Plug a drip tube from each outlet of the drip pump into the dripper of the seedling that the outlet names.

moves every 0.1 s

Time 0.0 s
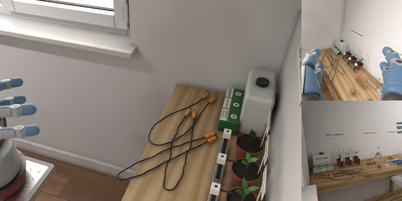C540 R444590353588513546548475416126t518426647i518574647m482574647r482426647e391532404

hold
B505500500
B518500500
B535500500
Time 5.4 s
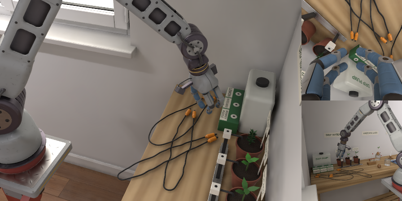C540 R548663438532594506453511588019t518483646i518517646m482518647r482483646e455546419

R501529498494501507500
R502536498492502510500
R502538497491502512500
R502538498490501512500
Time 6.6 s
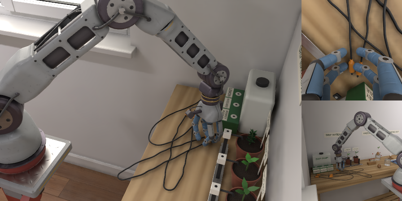C540 R549698435500599483452514586019t518483646i518517646m482510643r482483646e482573427

R499507501510500506500m500511504
R500503502506500503500m500511504
R500501500503500501500
Rm500506502
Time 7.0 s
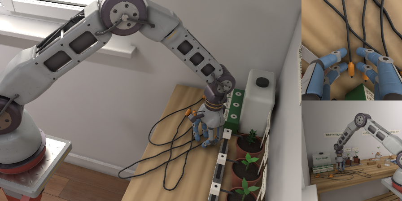C540 R549700436493600496452500588019t518483646i518517646m482517646r482483646e484575424

hold
hold
hold
hold
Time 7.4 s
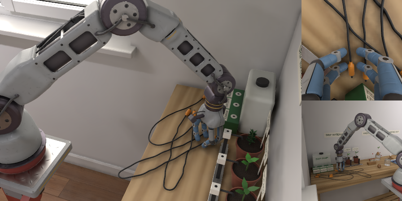C540 R549700436493600496452500587019t518483646i518517646m482518647r482483646e484575424

R500501500501498498500
R501501499503497495500
R501501499502497496500
hold
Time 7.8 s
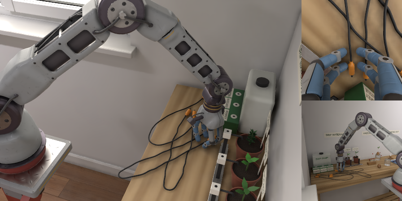C540 R549701436497600499449500586019t518483646i518517646m482520647r482483646e483573423

Rm500502501
hold
Rt500501500i500499500m500499500r500501500
R500503500t500505500i500495500m500494500r500504500
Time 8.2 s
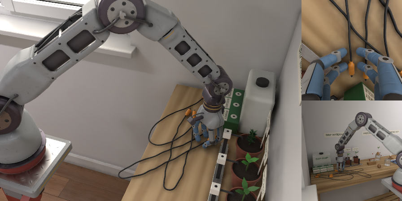C540 R549701436497600499448500586018t518483646i518517646m482519647r482483646e483573423

R501506499
R501508499t500505500i500495500r500504500
R501509499t500505500i500495500m500494500r500505500
R501509499499500500500t500505500i500495500
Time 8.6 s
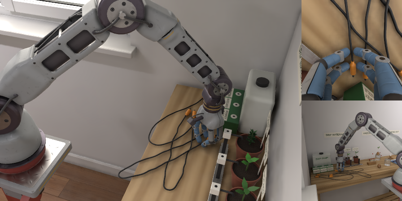C540 R549701436498600500448499585007t518489646i518512647m482517647r482487646e483573423

Rt500505500i500495500r500504500
Rt500505500i500495500m500499500r500499500
Rt500505500i500495500
Rt500506500i500494500
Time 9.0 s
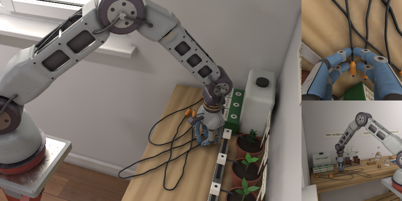C540 R550701436498600499448499585001t518493647i518510647m482517647r482487646e483573423

Rt500506499
Rt500510496i500486494m500488496r500511496
Rt500527483i500462475m500464480r500535479
Rt500539468i500447452m500449459r500550458
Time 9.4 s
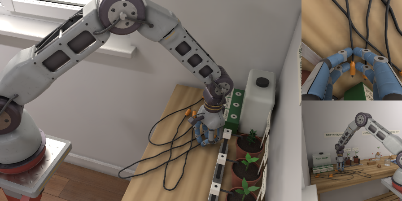C540 R550701436497600499448500585000t519495647i518511647m482514646r482490646e484574423

Rt500542463i500444444m500447452r500552450
Rt500541464
Rt500537467i500449448m500448454r500551452
R499507499
hold
R499505499
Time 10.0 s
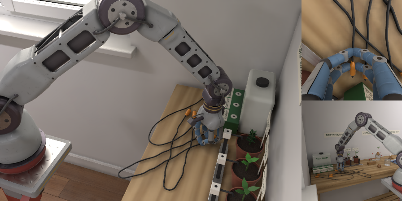C540 R550701436498600499448500585000t519498645i518507645m482513645r482490645e484574423

R499496500
R498484501498499500500
R498473502492493501500
R497470502485487501500
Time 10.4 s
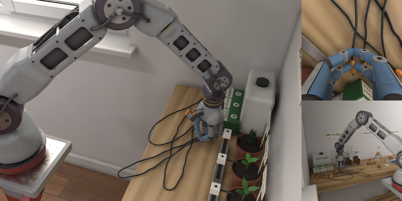C540 R549695436498600494444503583000t519498645i518507646m482511645r482492644e481570425

R497470503479483501500
R496473503476481502500
R497476503475480502500
R496477502475480502500
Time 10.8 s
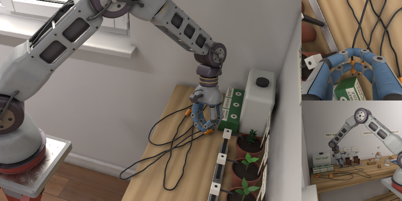C540 R548683436502593463425526560000t519498645i518507646m482511645r482492645e476568434

R496480502475480502500
R496481502475480502500
R497482501476480502500
R497482500476480502500
